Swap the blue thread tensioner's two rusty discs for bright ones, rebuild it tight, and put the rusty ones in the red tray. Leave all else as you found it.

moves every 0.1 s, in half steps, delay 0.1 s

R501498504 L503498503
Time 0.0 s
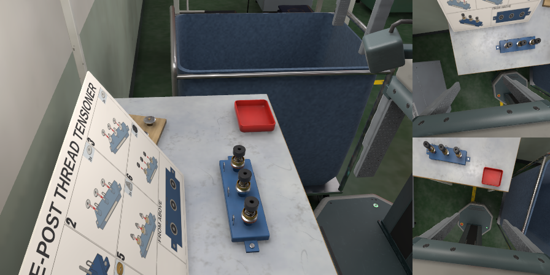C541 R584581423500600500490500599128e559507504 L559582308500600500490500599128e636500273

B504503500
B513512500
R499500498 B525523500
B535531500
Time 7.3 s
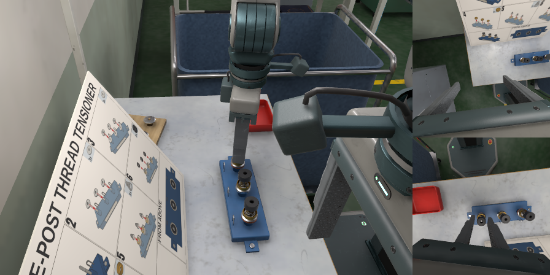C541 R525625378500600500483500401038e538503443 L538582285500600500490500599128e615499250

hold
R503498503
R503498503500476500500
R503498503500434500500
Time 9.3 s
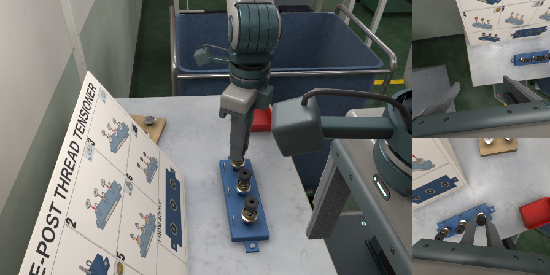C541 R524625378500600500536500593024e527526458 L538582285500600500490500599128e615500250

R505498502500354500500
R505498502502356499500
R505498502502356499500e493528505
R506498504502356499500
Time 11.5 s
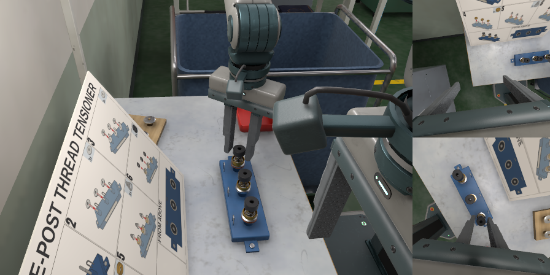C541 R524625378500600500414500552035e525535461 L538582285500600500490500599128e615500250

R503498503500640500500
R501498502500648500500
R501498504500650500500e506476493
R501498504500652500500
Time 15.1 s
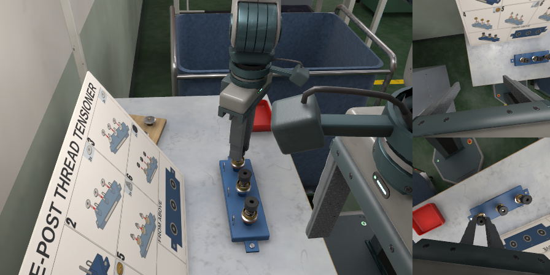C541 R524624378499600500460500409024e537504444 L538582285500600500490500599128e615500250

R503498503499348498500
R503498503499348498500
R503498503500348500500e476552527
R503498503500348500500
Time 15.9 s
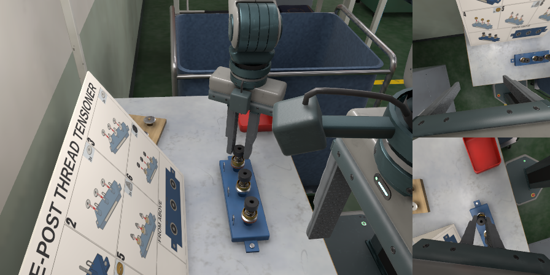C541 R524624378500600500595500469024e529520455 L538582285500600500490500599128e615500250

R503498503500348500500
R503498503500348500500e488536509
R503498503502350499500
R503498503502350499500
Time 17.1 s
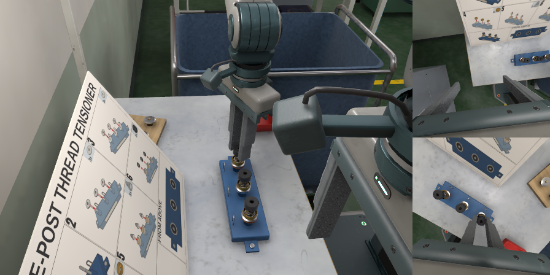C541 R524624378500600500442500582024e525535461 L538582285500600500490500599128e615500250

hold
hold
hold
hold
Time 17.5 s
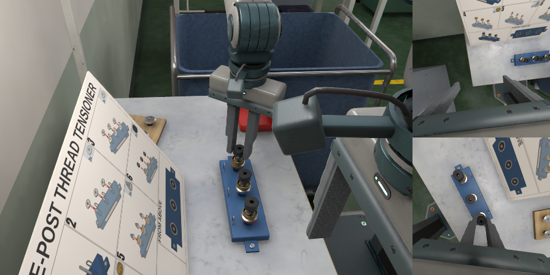C541 R524624378500600500412500548024e525536461 L538582285500600500490500599128e615500250

hold
R503498503500546500510
R503498503502592499500
R503498503500630500500e503484492
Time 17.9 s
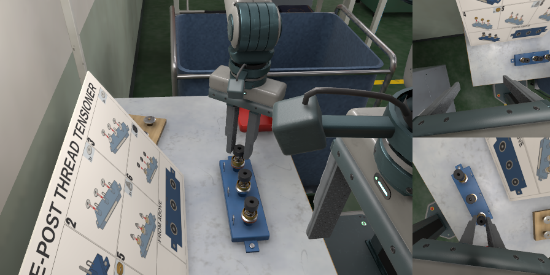C541 R525624378500600500414500550035e525536461 L538582285500600500490500599128e615500250

R501498502500644500500
R501498502500650500500
R501498502500652500500e505476491
R501498502500652500500
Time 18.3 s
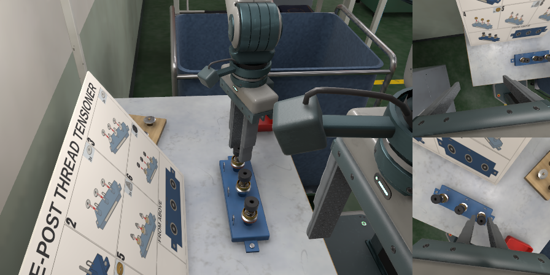C541 R525624378500600500470500596034e525533460 L538582285500600500490500599128e615500250

R503498501500652500500
R503498503500650500500e506474489
R503498501500650500500
R501498502500650500500
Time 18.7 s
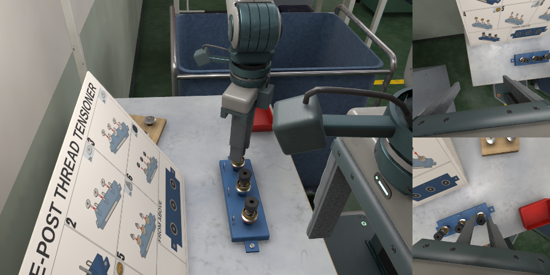C541 R525624378500600500551500586034e526529459 L538582285500600500490500599128e615500250

R501498502500652500500e509470486
R501498502500652500500
R503498501500652500500
R503498503500650500500e513464484
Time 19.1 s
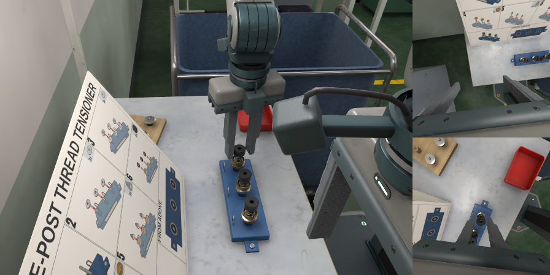C541 R525624378501600500598499520034e528524457 L538582285500600500490500599128e615500250

R503498503501650502500
R501498504501650502500
R501498502501652502500
R501498502498652501500e518460476
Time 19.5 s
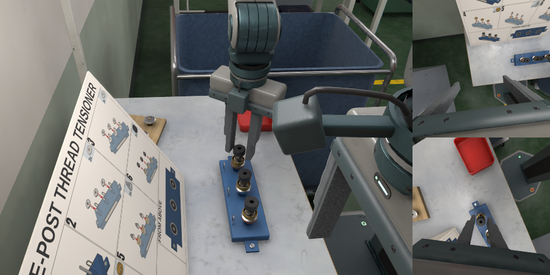C541 R525624378500600500581500441034e530518454 L538582285500600500490500599128e615500250

R501498502498652501500
R501498504500650500500
R501496502500650500500
R501496502500650500500
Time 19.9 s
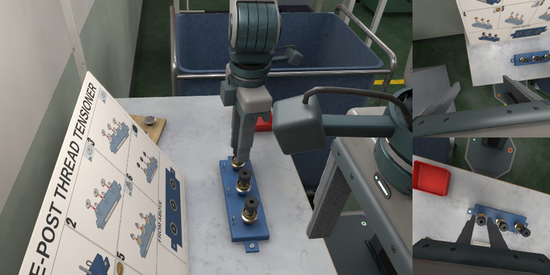C541 R525624378500600500510500401034e533511450 L538582285500600500490500599128e615500250

R503498501500652500500e533452453
R503498501500652500500
R503498503500644500500
R501496502500604500500
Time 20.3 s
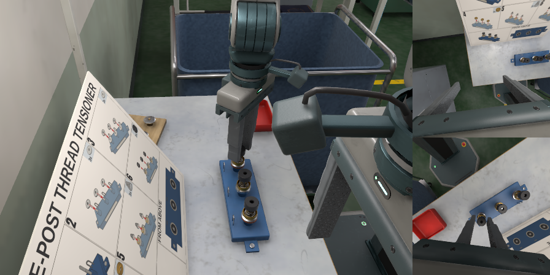C541 R525624378500600500433500426034e538503443 L538582285500600500490500599128e615500250

R501498502500560500500
R499498503
hold
R501498504
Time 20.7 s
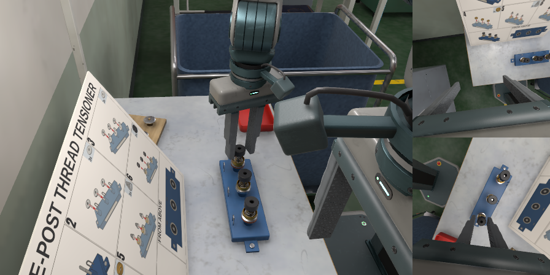C541 R525624378500600500407500463034e542498438 L538582285500600500490500599128e615500250

hold
R503498503500474500465
R503498501500430500500
R503498503500388500500
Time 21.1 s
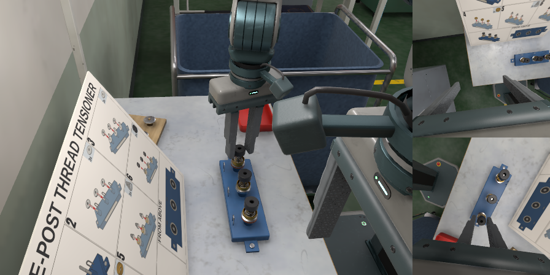C541 R524624378500600500408500461025e542498439 L538582285500600500490500599128e615500250

R503498503500362500500
R503498503500352500500
R503498503500350500500
R503498503500348500500
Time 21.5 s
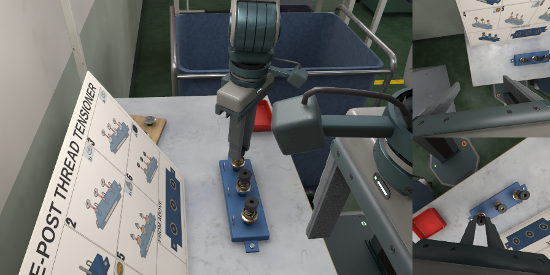C541 R524624378500600500451500413025e537505445 L538582285500600500490500599128e615500250

R503498503500348500500
R503498503500348500500e473552530
R503498503500348500500
R503498503500348500500
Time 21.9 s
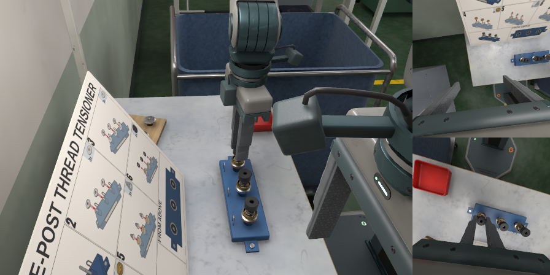C541 R524624378500600500531500405025e532513451 L538582285500600500490500599128e615500250

R503498503499348498500e482544520
R503498503499348498500
R503498503500348500500
R503498503500348500500
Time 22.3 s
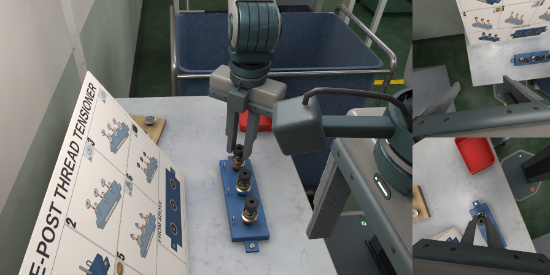C541 R524624378500600500591500459025e529519455 L538582285500600500490500599128e615500250

R503498503500348500500
R503498503500348500500e488538509
R503498503500348500500
R503498503500348500500
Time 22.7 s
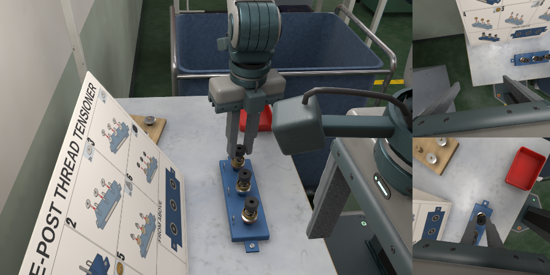C541 R524624378500600500591500541025e527526458 L538582285500600500490500599128e615500250

R503498503500348500500e491530506
R503498503500350500500
R503498503500350500500
R503498503500350500500
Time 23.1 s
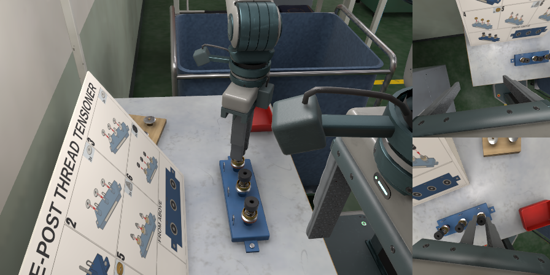C541 R524624378500600500531500595025e526530459 L538582285500600500490500599128e615500250

R503498503500348500500e494526502
R503498503500348500500
R503498503500348500500
R503498503500374500500
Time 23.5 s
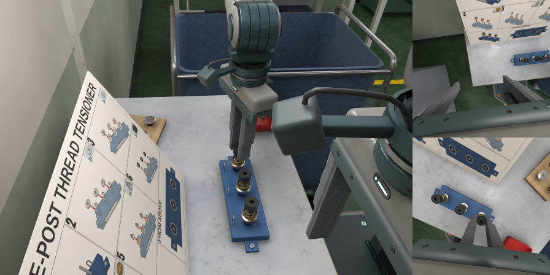C541 R524624378500600500450500587025e525534460 L538582285500600500490500599128e615500250

R503498503500418500500
hold
hold
hold
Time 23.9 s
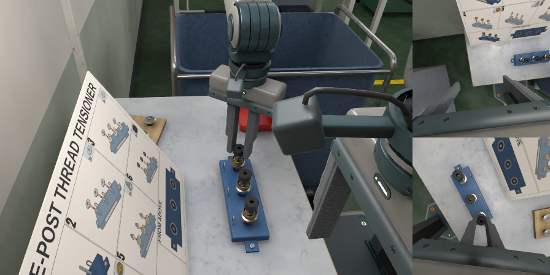C541 R524624378500600500412500548025e525537461 L538582285500600500490500599128e615500250

hold
R503498503500546500510e502488495
R503498503500594500500
R503498503500632500500
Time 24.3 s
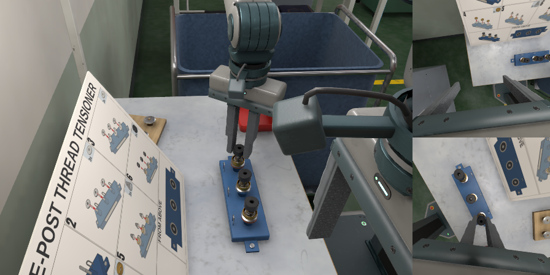C541 R524624378500600500413500550026e525537461 L538582285500600500490500599128e615500250

R503498501500646500500
R503498501500650500500e504478490
R501498502500650500500
R501498502500650500500
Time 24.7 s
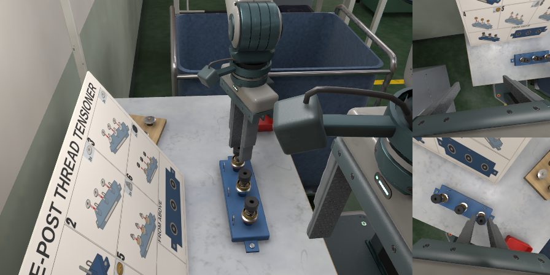C541 R525624378500600500470500595035e525534460 L538582285500600500490500599128e615500250

R501498502500652500500e506476493
R501498502500652500500
R501498502500652500500
R503498501498650501500e508470488
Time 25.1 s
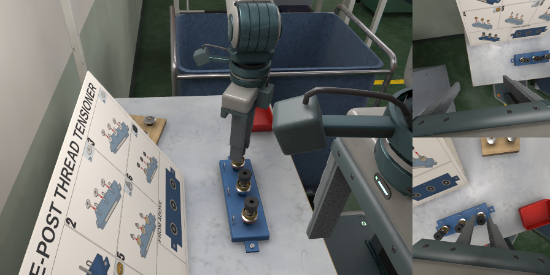C541 R525624378500600501551499586035e526529459 L538582285500600500490500599128e615500250

R503498503500650500500
R503496501500650500500
R503498503500652500500
R501498502500652500500e512466482
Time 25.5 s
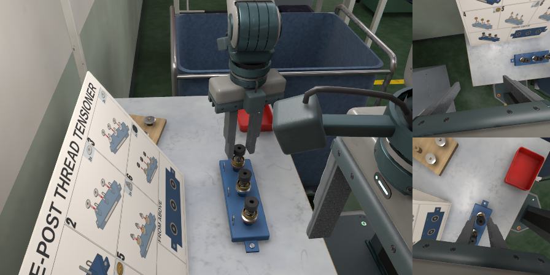C541 R525624378501600500598499521035e528524457 L538582285500600500490500599128e615500250

R501498504501652502500
R501498502501652502500
R503498501500652500500
R503498501498652501500e518460476
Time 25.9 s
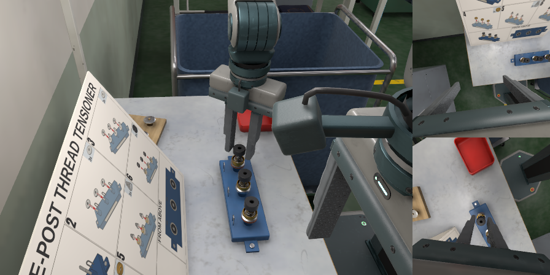C541 R525624378500600500581500441035e530518454 L538582285500600500490500599128e615500250

R501498504500650500500
R501496502500650500500
R501498502500650500500
R501498502500652500500e528452461
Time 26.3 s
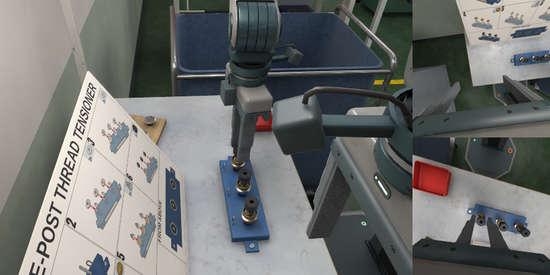C541 R525624378500600500511500401035e533512450 L538582285500600500490500599128e615500250

R501498502501652502500
R503498503500652500500
R503498503500644500500
R501498504500604500500
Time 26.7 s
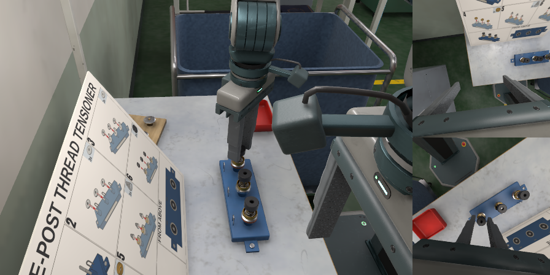C541 R525624378500600500433500426035e538503444 L538582285500600500490500599128e615500250

R499496503500560500500
R501498502
R501498502
hold
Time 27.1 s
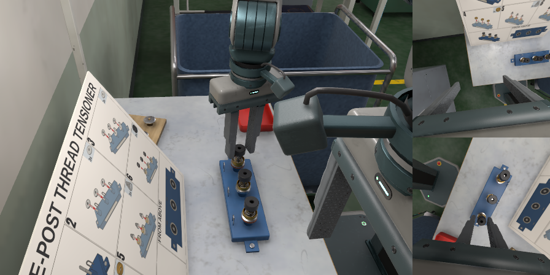C541 R525624378500600500407500463035e541499440 L538582285500600500490500599128e615500250

hold
R503498501500452500465
R503498501500406500500
R501498504500370500500
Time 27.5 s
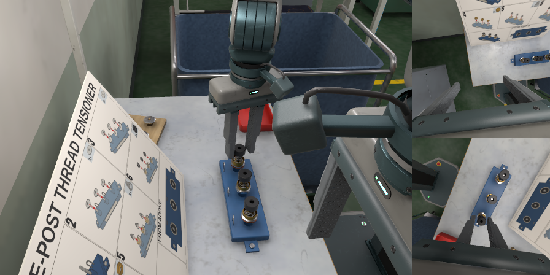C541 R525624378500600500409500460027e541499440 L538582285500600500490500599128e615500250

R503498503500354500500
R503498503500350500500
R501498504500348500500
R501498504500348500500
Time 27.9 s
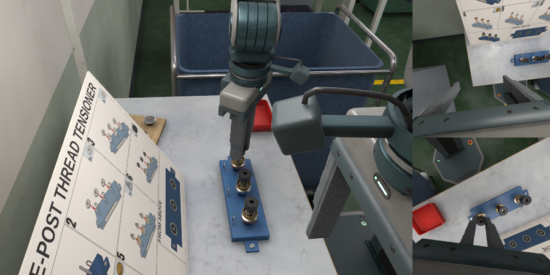C541 R525624378500600500460500408024e535507447 L538582285500600500490500599128e615500250

R501498504500350500500e475552529
R503498503500350500500
R503498503500350500500
R503498501500348500500e480546521
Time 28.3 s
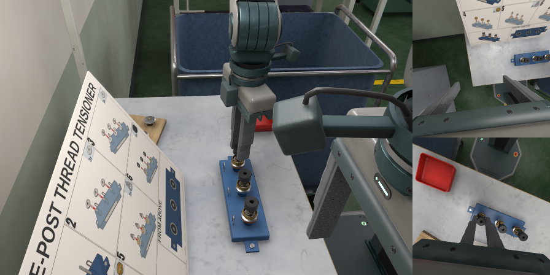C541 R525624378500600500541500409024e531514452 L538582285500600500490500599128e615500250

R503498501499348498500
R503498501499348498500
R503498501500348500500e486540514
R503498501500350500500
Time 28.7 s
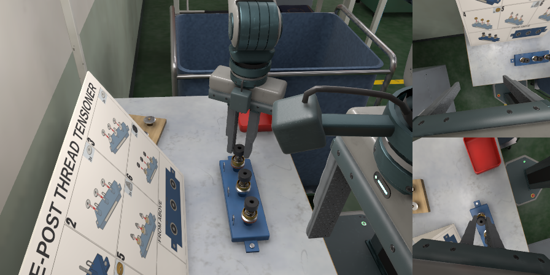C541 R524624378500600500595500470024e529521456 L538582285500600500490500599128e615500250

R503498503499350498500
R503498503499350498500e489534511
R505498502499348498500
R505498502500348500500
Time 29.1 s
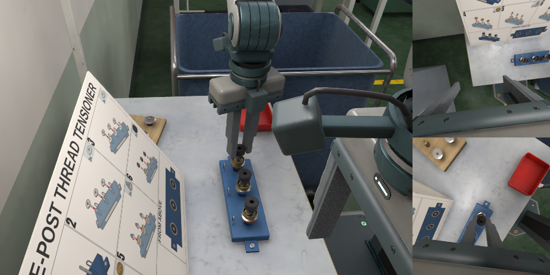C541 R524624378500600500587500550024e527527458 L538582285500600500490500599128e615500250

R505498502502348499500
R505498502502348499500e493530503
R505498502502348499500
R505498502502348499500
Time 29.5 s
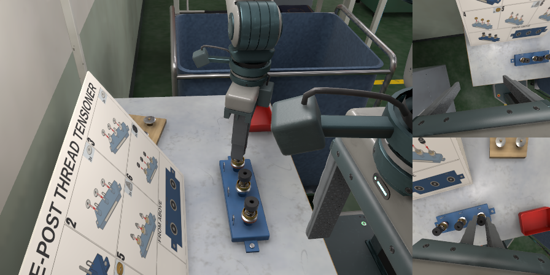C541 R524624378499600500521500598024e526531460 L538582285500600500490500599128e615500250

R505498502502348499500e494524502
R506498504502350499500
R504498505500356500500
R504498505500396500500
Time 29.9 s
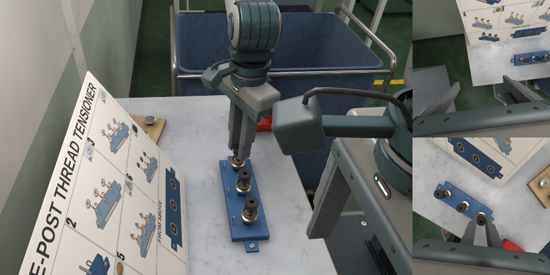C541 R524624378500600500441500581024e525535461 L538582285500600500490500599128e615500250

R504498505500440500500
hold
hold
hold
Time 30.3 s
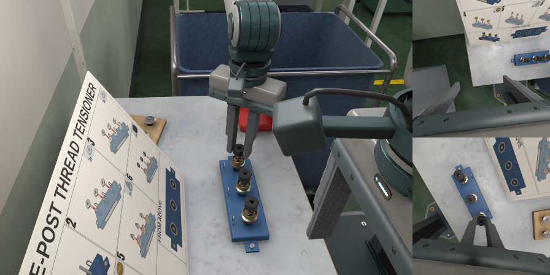C541 R524624378500600500412500547024e524538462 L538582285500600500490500599128e615500250

hold
R503498503
hold
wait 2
R503498503502548499511
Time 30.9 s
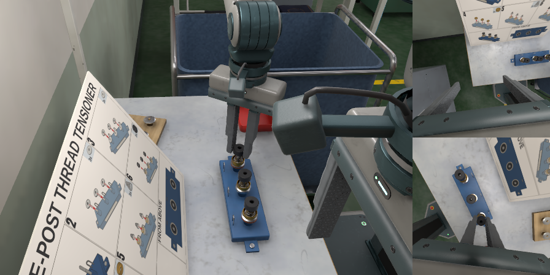C541 R524624378500600499411500546024e524538462 L538582285500600500490500599128e615500250

R504498505502594499500
R504498505502632499500e503482492
R501498504500646500500
R501498502500650500500
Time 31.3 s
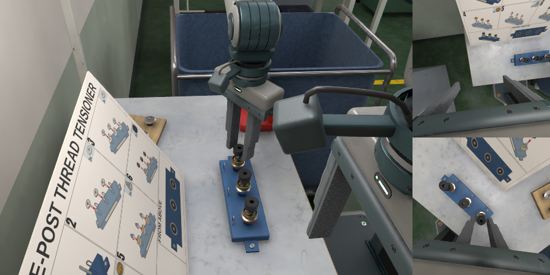C541 R525624378500600500443500582035e525537461 L538582285500600500490500599128e615500250

R503498501500650500500
R503498501500650500500e504478490
R503498501500652500500
R501498504500652500500
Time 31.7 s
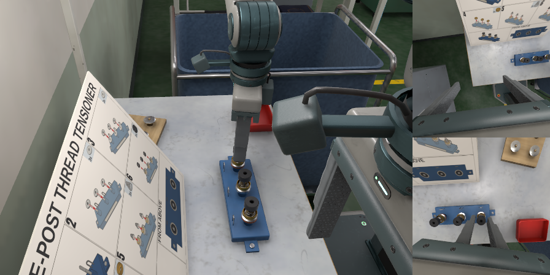C541 R525624378500600500521500598035e525533460 L538582285500600500490500599128e615500250

R501500504500652500500e506476493
R501498504500652500500
R501498502500650500500
R503498501500650500500e508472488
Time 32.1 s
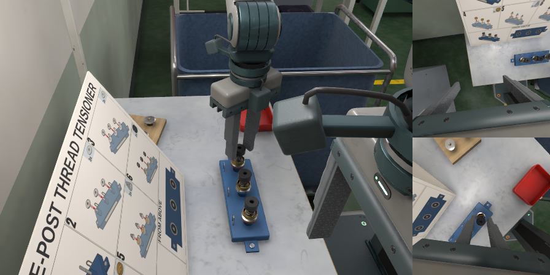C541 R525624378500600500587499549035e526529459 L538582285500600500490500599128e615500250

R503498501500650500500
R503498501501652502500
R503498501500652500500
R501498502501652502500e512464482
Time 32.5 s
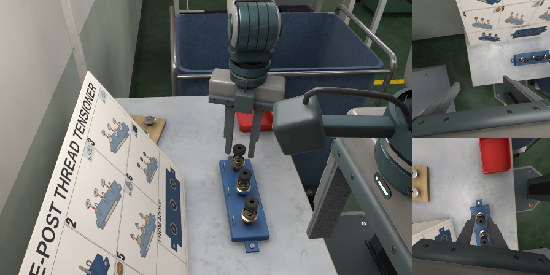C541 R525624378500600500595500469035e528524457 L538582285500600500490500599128e615500250

R501498502500652500500
R501498504500652500500
R503498501500650500500e516460476
R501498502501650502500
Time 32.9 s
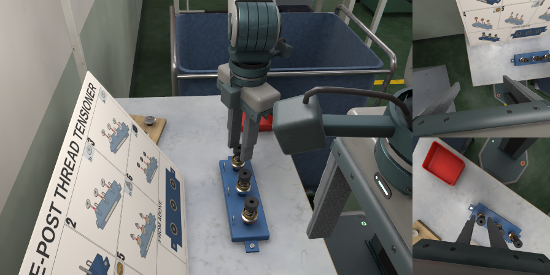C541 R525624378501600500540500409035e530518454 L538582285500600500490500599128e615499250

R501498504501650502500
R501498504501652502500
R501498504500652500500
R501498502500652500500e528456461
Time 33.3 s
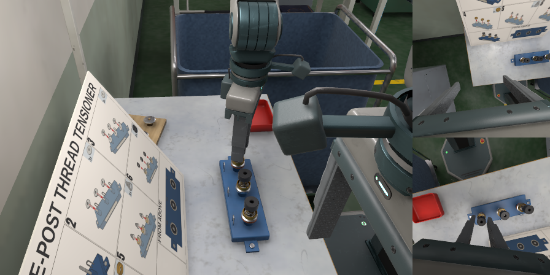C541 R525624378500600500460500409035e533511450 L538582285500600500490500599128e615499250

R501498502500644500500
R501498502500606500500
hold
hold
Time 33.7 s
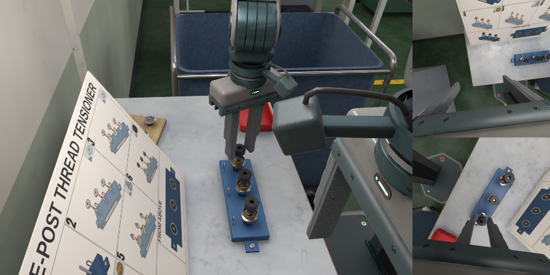C541 R525624378500600500409500458035e537504444 L538582285500600500490500599128e615500250

hold
hold
hold
R503498501500454500465
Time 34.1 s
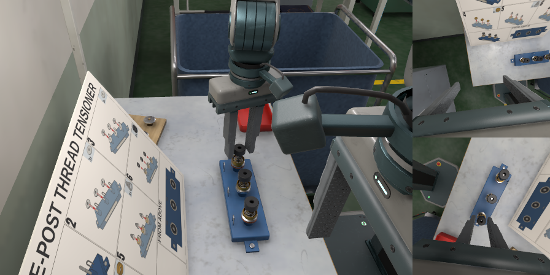C541 R524624378500600500407500463035e538503443 L538582285500600500490500599128e615500250

R503498501500408500500
R503498503500370500500
R503498503498354501500
R503498503498350501500
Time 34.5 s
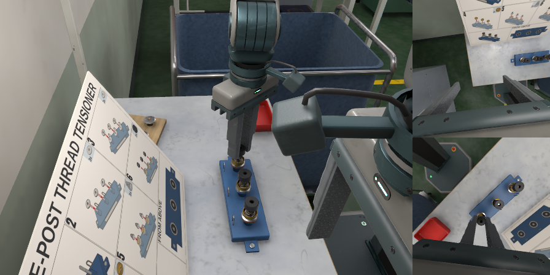C541 R524624378500600500434500425024e536506446 L538582285500600500490500599128e615500250

R503498503500348500500
R503498503500348500500e476548527
R503498503499348498500
R503498503499348498500
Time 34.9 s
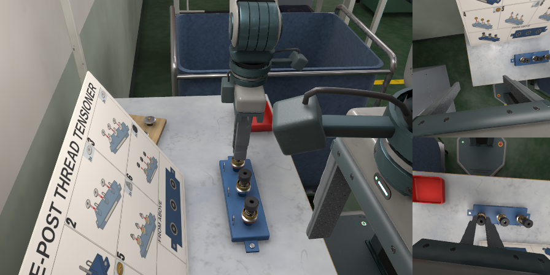C541 R524624378499600500511500401024e532514452 L538582285500600500490500599128e615500250

R503498503499348498500
R503496503500348500500e485542517
R503496503500348500500
R503496503500350500500
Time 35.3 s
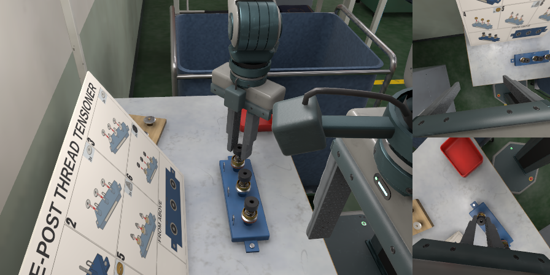C541 R524624378500600500581500442024e529521456 L538582285500600500490500599128e615500250

R503496503500350500500e488536513
R503496503500350500500
R503496503500348500500
R503496503500348500500e491530506
